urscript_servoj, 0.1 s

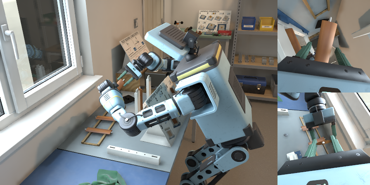R joints 102 31 -60 117 53 -68 -11, 561 -13 276, 59 57 -57, 78 -21 59, 46. L joints 92 25 -52 84 99 -59 -83, 604 -6 219, 11 -88 -45, 78 -20 60, 79. Torso joints 361. Base. Camera -80 1416 914, 32 -85 -42, -94 -34 -3
servoj([1.7721, 0.5497, -1.0505, 2.0398, 0.9179, -1.1898, -0.1973]) # right
rq_move(149) # right
servoj([1.6085, 0.4308, -0.9043, 1.4727, 1.7282, -1.0336, -1.4520]) # left
rq_move(73) # left
set_torso([0.361])
set_base([0.000, 0.000, 0.0000])

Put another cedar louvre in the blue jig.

servoj([1.7758, 0.5553, -1.0432, 2.0357, 0.9443, -1.1949, -0.2017]) # right
rq_move(175) # right
servoj([1.6064, 0.4571, -0.8905, 1.4934, 1.7411, -1.0471, -1.4510]) # left
